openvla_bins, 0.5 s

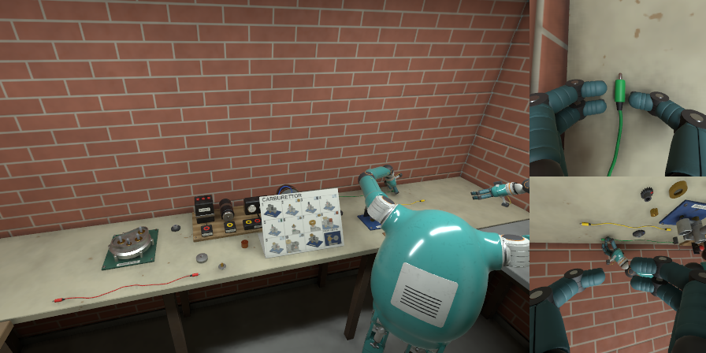R 1098 94 1424, -47 22 86, -84 20 -51, 26, tips 0 -22 129, 12 21 130, -12 21 130. L 907 95 1907, 49 58 65, 19 66 -73, 22, tips 0 20 129, 12 -19 130, -12 -20 130. Base. Camera 971, 1 -89 -46

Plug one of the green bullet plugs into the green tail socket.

128 128 128 128 128 128 53 128 128 128 128 128 128 128 128 128 128 131 130 128 128 128 36 128 125 128 128 131 128 128 131 128 128 128 128
